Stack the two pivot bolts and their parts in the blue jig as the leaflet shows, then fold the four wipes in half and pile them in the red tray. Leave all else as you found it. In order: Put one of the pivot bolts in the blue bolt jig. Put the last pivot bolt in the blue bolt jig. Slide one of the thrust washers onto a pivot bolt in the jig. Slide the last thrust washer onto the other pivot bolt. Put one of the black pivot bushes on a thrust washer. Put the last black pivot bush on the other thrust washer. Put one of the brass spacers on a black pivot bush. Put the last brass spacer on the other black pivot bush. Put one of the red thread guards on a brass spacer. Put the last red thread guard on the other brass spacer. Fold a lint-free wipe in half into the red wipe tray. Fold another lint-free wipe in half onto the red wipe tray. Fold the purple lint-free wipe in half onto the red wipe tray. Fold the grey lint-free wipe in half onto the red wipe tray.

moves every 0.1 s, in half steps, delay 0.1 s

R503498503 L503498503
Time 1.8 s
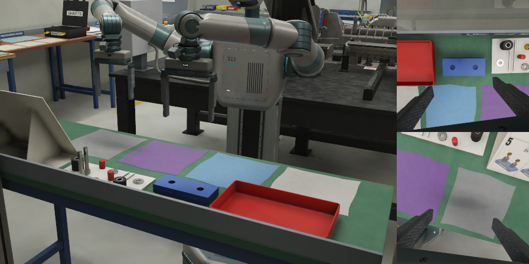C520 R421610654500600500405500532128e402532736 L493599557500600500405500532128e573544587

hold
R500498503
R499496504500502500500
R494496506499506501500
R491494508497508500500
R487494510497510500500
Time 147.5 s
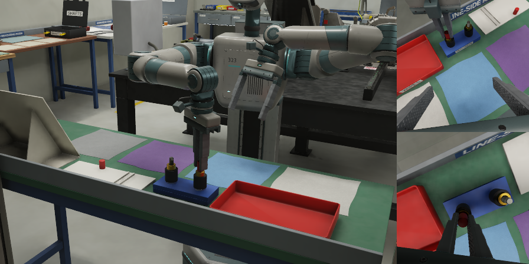C520 R503636551500600500448500585020e454573621 L540607594465589471437500577128e643545585

hold
R500500503
R500502503
R500504503
R500504503
R499506504
R499508504
hold
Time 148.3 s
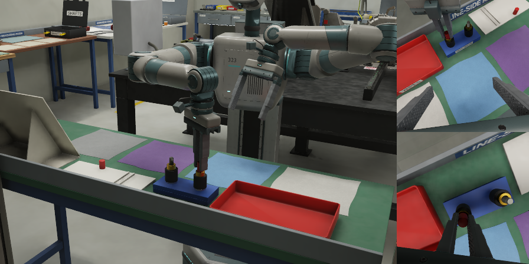C520 R503636551500600500448500585020e454573621 L540607594465589471437500577128e643545585

hold
R500506503
R500504503
R500502503
R499498504
R499496504
hold
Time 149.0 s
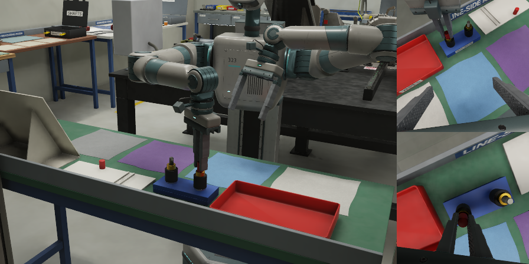C520 R503636551500600500448500585020e454573621 L539607594465589471437500577128e643545585

R500494503
hold
hold
hold
hold
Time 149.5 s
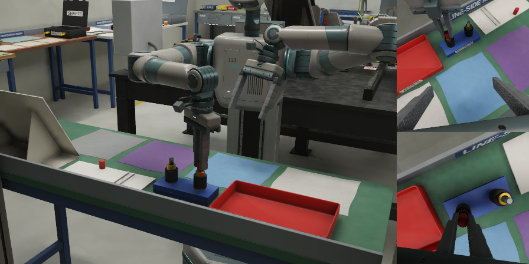C520 R503636551500600500448500585020e454573621 L540607594465589471437500577128e643545585

R497500503
R497504503
R499506504
R500508503
R500510503
hold
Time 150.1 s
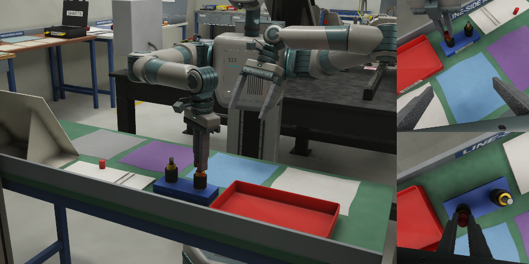C520 R503636551500600500448500585020e454573621 L540607594465589471437500577128e643545585

hold
R500506503
R500502503
R500500503
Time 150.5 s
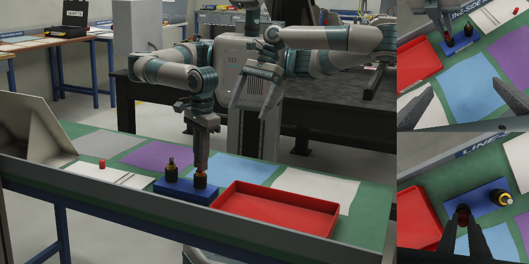C520 R503636551500600500448500585020e454573621 L540607594465589471437500577128e643545585

hold
hold
R500498503500500500512
hold
hold
